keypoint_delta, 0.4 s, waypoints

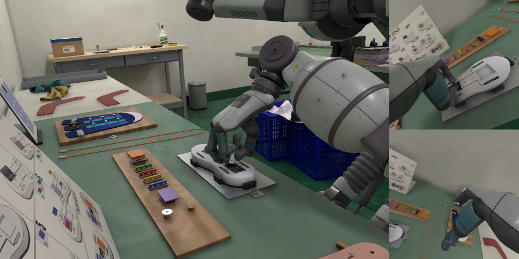R -96 -88 953, 0 100 0, -97 0 -25, 119, tips 21 -14 152, 30 130 154, 6 130 155. L 68 310 671, -2 100 -1, 90 2 44, 3, tips 24 -42 133, 27 -74 136, 9 -56 81. Camera 351, -2 32 95, 100 7 0

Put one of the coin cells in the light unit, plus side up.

R500500500 L499507500495500498503500502t500497499i500503499m500500500
